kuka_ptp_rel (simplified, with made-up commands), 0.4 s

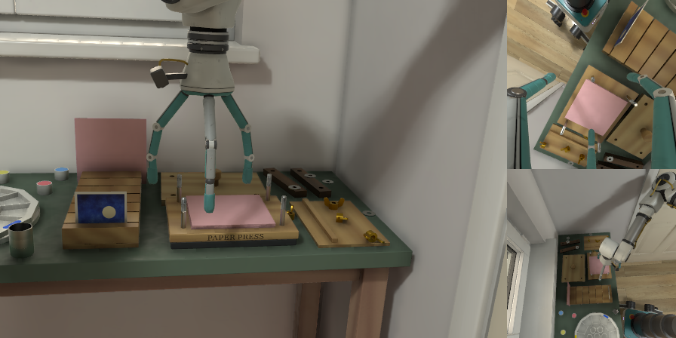R joints 59 69 -98 129 58 -70 54, 371 -289 89, -2 0 -100, 98 22 -2, 160, tips 0 -86 199, 74 43 200, -75 43 199. Torso joints 484. Base. Camera -451 -380 380, 95 2 -30, 4 -100 5

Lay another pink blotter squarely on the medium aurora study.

PTP_REL {A1 -0.44, A2 1.48, A3 0.33, A4 -3.88, A5 1.74, A6 2.02, A7 -5.07}
GRIP(159.8)
